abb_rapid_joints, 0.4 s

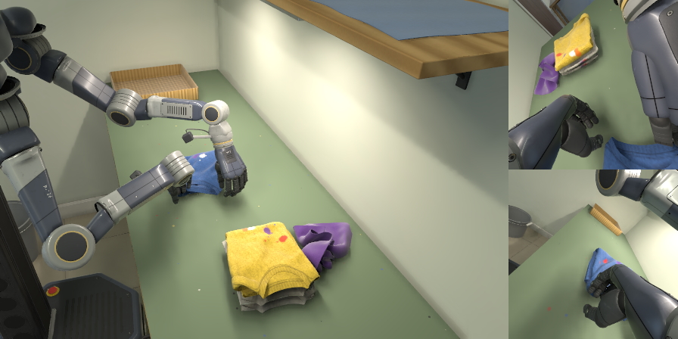R joints 53 41 -82 91 78 -70 -59, 427 -71 817, 1 14 -99, 8 99 14, 20, tips 15 29 124, 21 64 125, 4 64 125, -12 65 122, -28 67 109. L joints -15 58 -27 38 39 -74 -44, 577 -79 818, -6 20 -98, -27 94 21, 20, tips 15 -29 125, 21 -65 125, 4 -64 126, -12 -65 122, -27 -67 109. Torso joints 568. Base. Camera 370 -1060 1563, 24 79 -56, 96 -28 1
T_ROB_R: MoveAbsJ [53.5,41.3,-82.4,91.2,78.5,-69.7,-59.0], vmax, fine, tool0;
T_ROB_R: g_MoveTo 20.2;
T_ROB_R: Set_thumb [15.0,29.1,124.2];
T_ROB_R: Set_index [21.1,64.4,125.4];
T_ROB_R: Set_middle [4.1,64.1,125.3];
T_ROB_R: Set_ring [-12.2,65.1,121.5];
T_ROB_R: Set_little [-27.5,67.1,108.8];
T_ROB_L: MoveAbsJ [-15.5,57.9,-26.9,37.7,39.4,-73.9,-44.3], vmax, fine, tool0;
T_ROB_L: g_MoveTo 20.2;
T_ROB_L: Set_thumb [15.1,-29.4,124.5];
T_ROB_L: Set_index [20.9,-64.6,125.1];
T_ROB_L: Set_middle [4.0,-64.4,125.6];
T_ROB_L: Set_ring [-12.3,-65.0,121.5];
T_ROB_L: Set_little [-27.4,-66.6,109.3];
Set_torso [568.4];
Set_base [0.0,0.0,0.0];

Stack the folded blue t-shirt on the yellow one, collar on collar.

T_ROB_R: MoveAbsJ [53.3,45.5,-82.8,93.8,77.5,-71.8,-53.8], vmax, fine, tool0;
T_ROB_R: g_MoveTo 20.4;
T_ROB_R: Set_thumb [14.9,28.8,124.4];
T_ROB_R: Set_index [21.2,64.9,125.4];
T_ROB_R: Set_ring [-12.2,64.8,121.3];
T_ROB_R: Set_little [-27.5,67.2,108.8];
T_ROB_L: MoveAbsJ [-14.8,56.5,-25.5,42.2,40.6,-73.4,-43.2], vmax, fine, tool0;
T_ROB_L: Set_thumb [15.0,-29.5,124.5];
T_ROB_L: Set_index [20.8,-65.1,125.1];
T_ROB_L: Set_middle [4.0,-63.9,125.6];
T_ROB_L: Set_little [-27.8,-66.6,109.2];
